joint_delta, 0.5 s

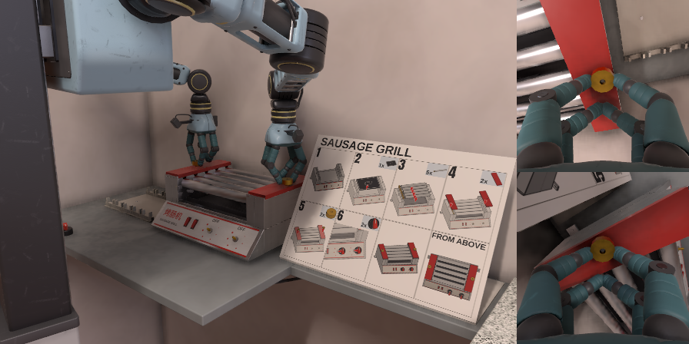R joints 73 -11 -99 49 81 -74 -105, 487 92 161, 0 0 -100, -97 23 0, 19, tips 18 -17 130, 19 18 131, -19 4 126, -19 -5 126. L joints 50 74 -73 102 74 -71 -60, 422 380 161, 0 0 -100, 0 100 0, 20, tips 20 17 130, 19 -18 130, -19 -5 126, -19 4 126. Torso joints 902. Base. Camera -187 -763 445, 56 79 -24, 82 -58 -1

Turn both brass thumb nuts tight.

R509505487505513506615485t500534480i500452460m500466470r500534470 L501499499502500495492485t498465479i500548461m500533471r500467470 T501 B500500500
